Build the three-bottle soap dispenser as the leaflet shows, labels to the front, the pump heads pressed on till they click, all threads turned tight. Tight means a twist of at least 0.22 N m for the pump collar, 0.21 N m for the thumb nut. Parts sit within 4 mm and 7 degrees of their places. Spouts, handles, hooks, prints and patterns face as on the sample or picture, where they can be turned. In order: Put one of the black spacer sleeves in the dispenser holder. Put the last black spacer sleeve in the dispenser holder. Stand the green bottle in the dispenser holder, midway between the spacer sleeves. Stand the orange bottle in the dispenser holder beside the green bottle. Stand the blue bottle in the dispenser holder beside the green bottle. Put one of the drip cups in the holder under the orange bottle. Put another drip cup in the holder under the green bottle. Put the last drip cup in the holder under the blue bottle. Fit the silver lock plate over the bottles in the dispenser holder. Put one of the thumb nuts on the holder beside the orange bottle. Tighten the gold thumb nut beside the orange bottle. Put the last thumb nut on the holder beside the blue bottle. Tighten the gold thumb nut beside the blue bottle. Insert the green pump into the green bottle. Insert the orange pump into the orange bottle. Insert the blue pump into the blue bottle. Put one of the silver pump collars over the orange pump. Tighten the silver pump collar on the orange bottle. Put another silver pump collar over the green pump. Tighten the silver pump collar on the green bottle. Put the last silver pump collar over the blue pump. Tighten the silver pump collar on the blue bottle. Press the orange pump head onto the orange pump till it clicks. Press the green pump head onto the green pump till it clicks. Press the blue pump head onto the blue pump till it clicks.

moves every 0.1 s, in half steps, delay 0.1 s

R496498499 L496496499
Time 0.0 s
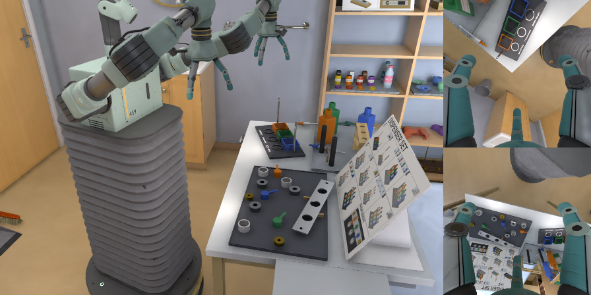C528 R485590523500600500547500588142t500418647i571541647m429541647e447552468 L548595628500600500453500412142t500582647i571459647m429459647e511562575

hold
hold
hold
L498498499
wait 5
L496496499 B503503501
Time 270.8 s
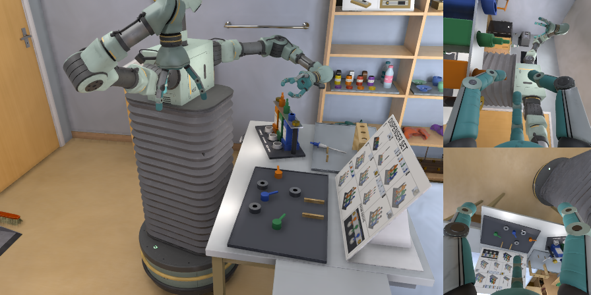C528 R466590501500600500546500589142t500418647i571541647m429541647e406567492 L573626632422502438534418455044t500530647i526484647m474485647e568600710

hold
hold
hold
hold
L500504493500502490500t500501500i501500500m499499500
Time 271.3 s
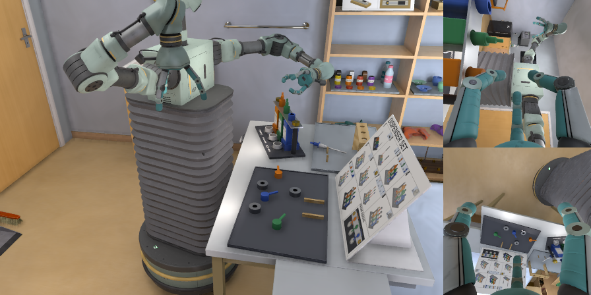C528 R466590501500600500546500589142t500418647i571541647m429541647e406567492 L574624632422501438534418455044t500530647i526484647m474485647e568599711

L507510483498504479500
L514522466499508460500
L521530454497510446500
L525538444498512434500
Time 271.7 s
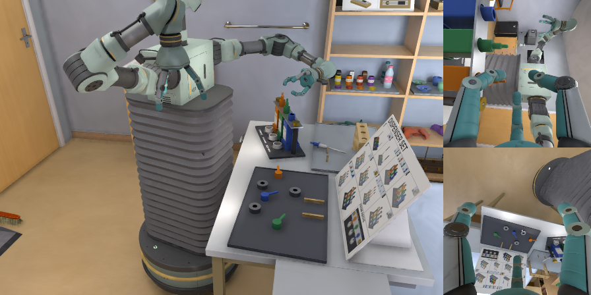C528 R466590501500600500546500589142t500418647i571541647m429541647e406567492 L576628628421515441517413454046t500531647i527484647m473484647e570598706

L528540441496512430500
L528540441497514429500e520472445
L527542438498514430500e517468446
L533550430500520431500
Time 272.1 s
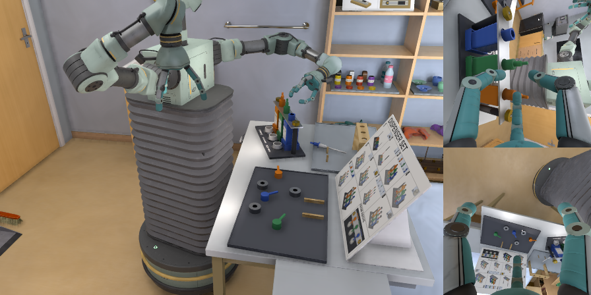C528 R466590501500600500546500589142t500418647i571541647m429541647e406567492 L581636618429545446478413456046t500531647i527484647m473484647e573594697

L535560420503526434500
L539566415507532436500
L538564416507534436500
L533562423507534436500
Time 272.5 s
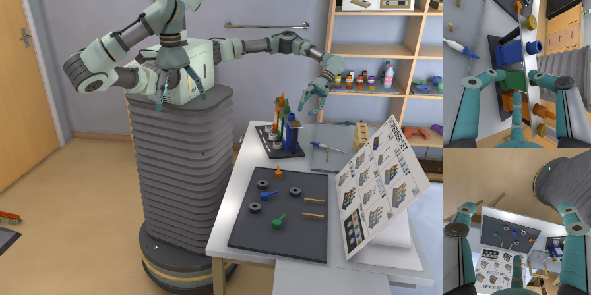C528 R466590501500600500546500589142t500418647i571541647m429541647e406567492 L588648604443571459440430461046t500531647i527484647m473484647e577591681

L530558431505534437500
L524554439510536441500
L521550446515540444500
L517544456520544448500
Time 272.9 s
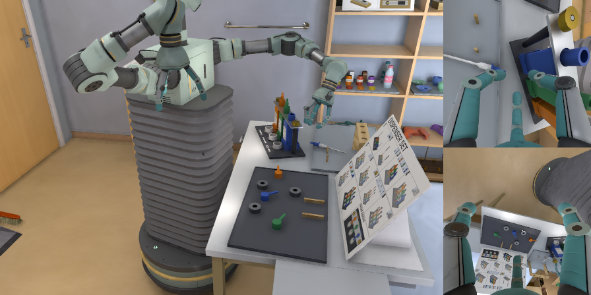C528 R466590501500600500546500589142t500418647i571541647m429541647e406567492 L594658593464589474413457474046t500531647i527484647m473484647e577589666

L514540463522546449500
L510536473522546449500
L504530481522544452500
L501522488519536460500e484474447
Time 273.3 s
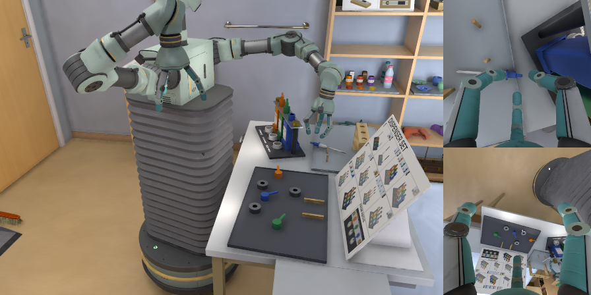C528 R466590501500600500546500589142t500418647i571541647m429541647e406567492 L597665588487599493401487496046t500531647i527484647m473484647e575585653

L498514496514526470500e488478459
L498506499507514483500
hold
hold
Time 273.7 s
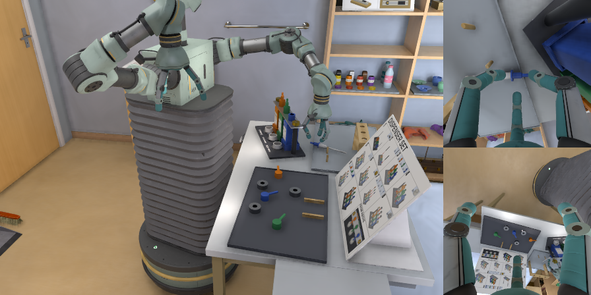C528 R466590501500600500546500589142t500418647i571541647m429541647e406567492 L597667587500600500400500507046t500531647i527484647m473484647e574582649

L499498504
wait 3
L498508503
L500518503
L500532503
